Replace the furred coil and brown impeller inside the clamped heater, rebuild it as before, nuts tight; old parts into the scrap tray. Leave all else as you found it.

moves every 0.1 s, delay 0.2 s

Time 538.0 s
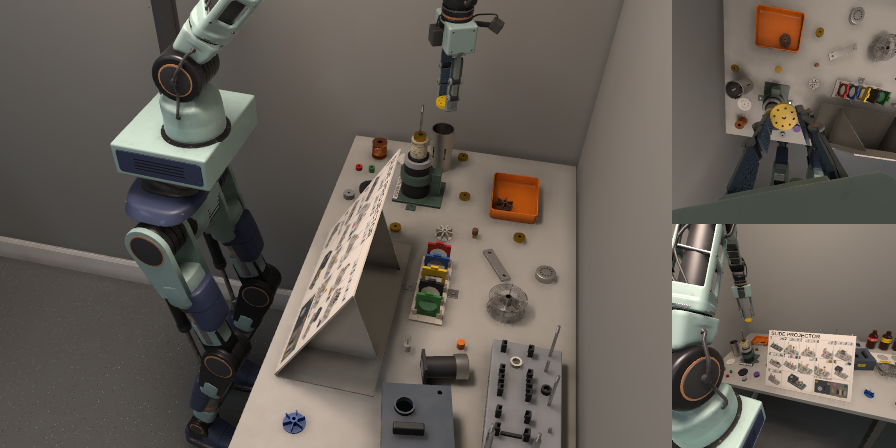C541 R562702579499600500518500402042e481607558

R515545486
R507549494
R502551499
R500552500
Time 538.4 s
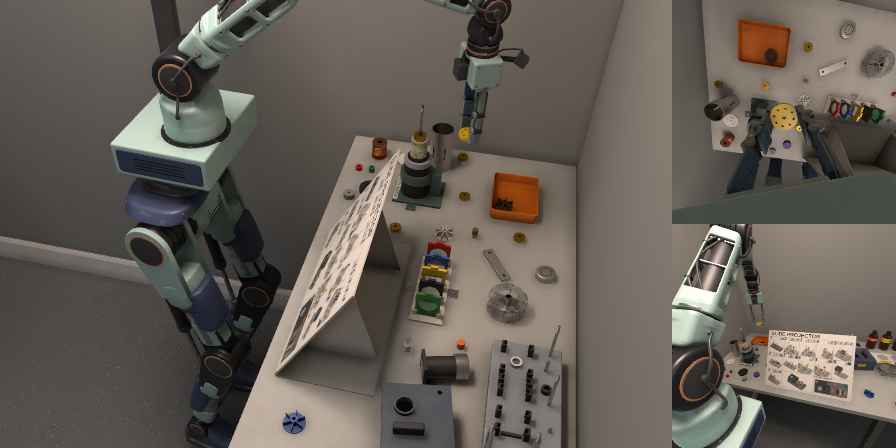C541 R572716569499600500518500402042e491618554

R499553501e515522495
R500552500
R500550500
R499550501
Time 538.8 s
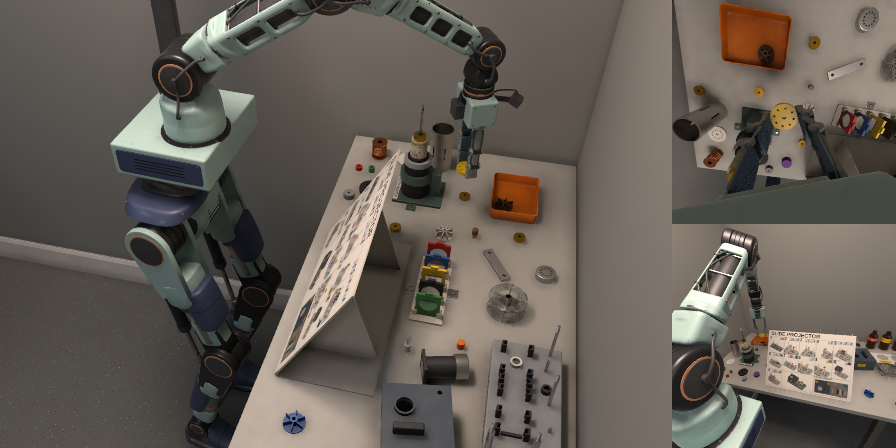C541 R573739569500600500518500402042e498627553

R499549500
R500544500
R500531500
R500519500
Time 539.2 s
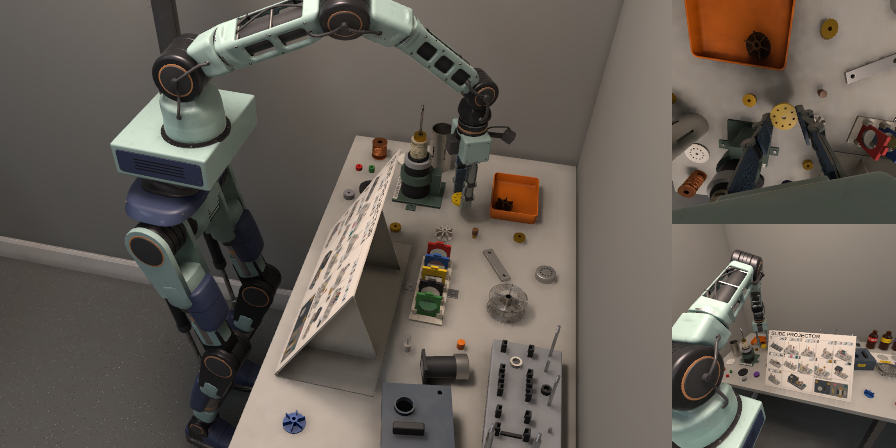C541 R573762568500600500518500402042e505639553

R500510500
R500506500
hold
R500504500
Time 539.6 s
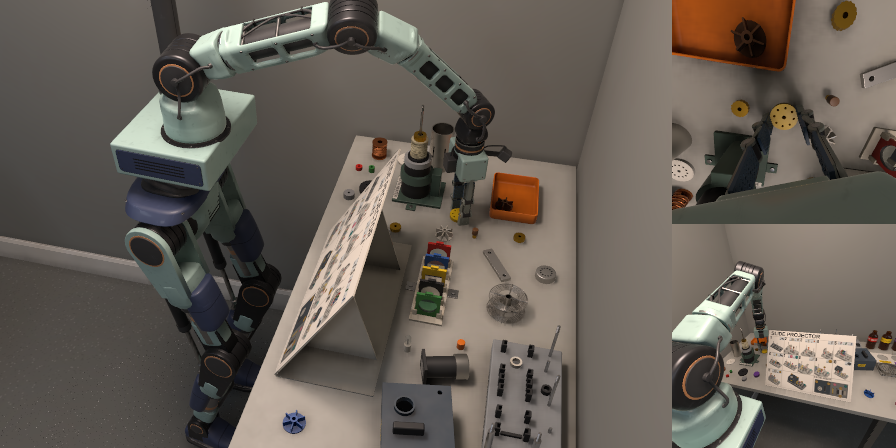C541 R573771568500600500518500402042e508645554

hold
hold
R500503500500500500516
R500502500
hold
